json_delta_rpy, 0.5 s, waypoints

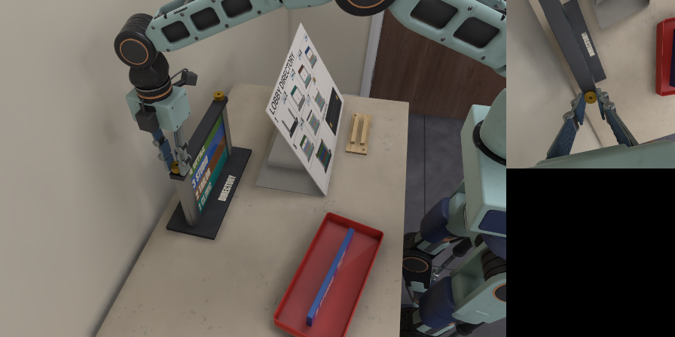R 671 144 228, 0 0 -100, -99 13 0, 25. Base. Camera 309 646 812, 24 -65 -72, -96 -29 -7

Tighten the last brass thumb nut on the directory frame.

{"arm": {"position": {"x": -1.5, "y": -1.0, "z": 0.3}, "rotation": {"roll": 0.0, "pitch": 0.0, "yaw": 1.3}, "grip": 0.27}}
